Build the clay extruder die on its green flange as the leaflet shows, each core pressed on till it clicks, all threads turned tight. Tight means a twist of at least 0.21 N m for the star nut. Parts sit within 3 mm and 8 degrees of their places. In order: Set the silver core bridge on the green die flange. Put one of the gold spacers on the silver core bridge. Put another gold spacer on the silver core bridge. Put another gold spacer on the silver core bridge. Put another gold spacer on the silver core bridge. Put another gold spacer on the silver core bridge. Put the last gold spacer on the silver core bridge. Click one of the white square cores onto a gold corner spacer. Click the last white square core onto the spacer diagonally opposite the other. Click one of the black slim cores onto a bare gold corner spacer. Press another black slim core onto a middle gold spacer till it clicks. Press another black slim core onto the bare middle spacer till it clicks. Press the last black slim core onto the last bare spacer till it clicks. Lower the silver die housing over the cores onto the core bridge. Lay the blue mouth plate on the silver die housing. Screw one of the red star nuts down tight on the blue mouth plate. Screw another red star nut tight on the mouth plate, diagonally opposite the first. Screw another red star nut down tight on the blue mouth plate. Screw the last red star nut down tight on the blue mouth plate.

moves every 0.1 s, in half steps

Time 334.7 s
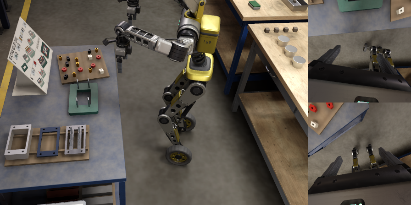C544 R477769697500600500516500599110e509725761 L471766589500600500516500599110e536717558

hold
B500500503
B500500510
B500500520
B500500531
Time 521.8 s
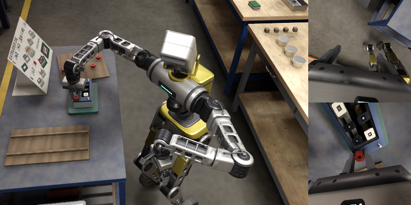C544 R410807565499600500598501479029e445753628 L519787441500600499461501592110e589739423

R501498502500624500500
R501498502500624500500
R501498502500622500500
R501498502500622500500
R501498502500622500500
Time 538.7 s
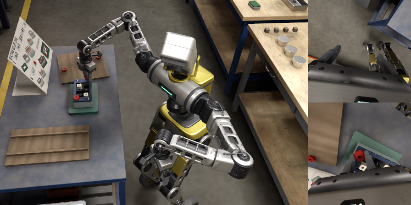C544 R419806605500600500566500425029e475734648 L519787441500600499461501592110e589740423

R501508502500618500500
R502508501500618500500
R502506501500620500500e502498499
R502506501500620500500
R502506499500618500500
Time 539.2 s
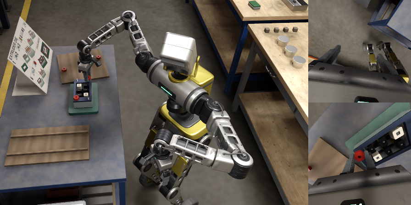C544 R419806605500600500465500406029e475733647 L519787441500600499461501592110e589740423

R502506499500618500500
R502506499500618500500e500496500
R502506499500620500500
R502506499500620500500
R502506499500618500500e499496498
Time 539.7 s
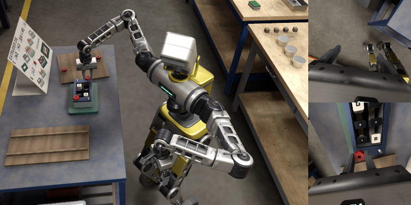C544 R419806605500600500401500486029e475731647 L519787441500600499461501592110e589740423

R502506499500618500500
R499506498500610500500
R499506498500572500500
hold
hold
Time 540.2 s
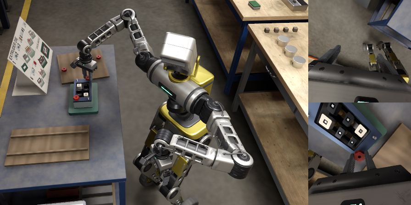C544 R419806605500600500412500548029e475730646 L519787441500600499461501592110e589740423

hold
R498500501
hold
hold
hold
R500500500
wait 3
R500504500500494500510
R499506498500486500500
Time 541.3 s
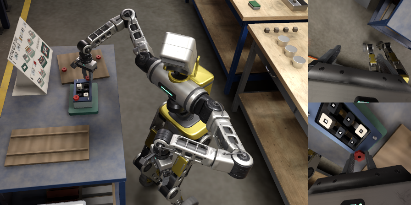C544 R419806605500600500412500547031e475729646 L519787441500600499461501592110e589740423

R499506498500464500500
R500502500500438500500
R500500500500410500500
R500500500500390500500e501512504
R500500500500382500500
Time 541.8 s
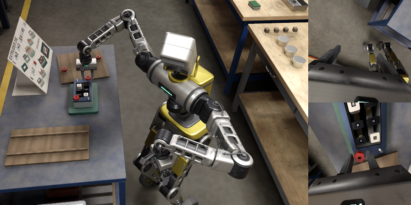C544 R419807605500600500404500473039e474731646 L519787441500600499461501592110e589740423

R500500500500380500500
R500500500500378500500
R500500500500378500500e503508503
R500500500500378500500
R500500500500378500500
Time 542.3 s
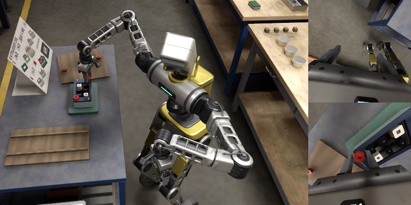C544 R419807605500600500482500402039e475732647 L519787441500600499461501592110e589740423

R500500500500378500500
R500500500500378500500e504510505
R500500500500378500500
R500500500500378500500
R500500500500378500500
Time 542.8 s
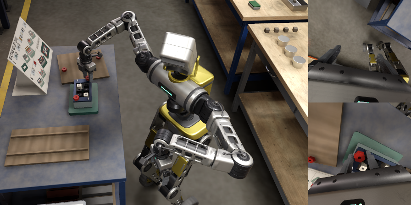C544 R419807605500600500581500441039e475734647 L519787441500600499461501592110e589740423

R500500500500380500500e503508503
R500500500500380500500
R500500500499378498500
R500500500499378498500
R500500500500378500500e501508502
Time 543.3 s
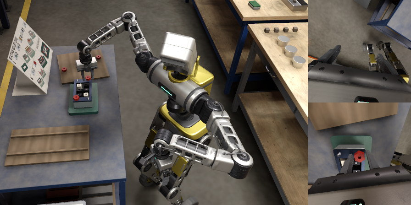C544 R419807605500600500588500547039e475735648 L519787441500600499461501592110e589740423

R500500500500378500500
R500500500500378500500
R500502500500378500500e501508502
R500500500500386500500
R500500500500428500500
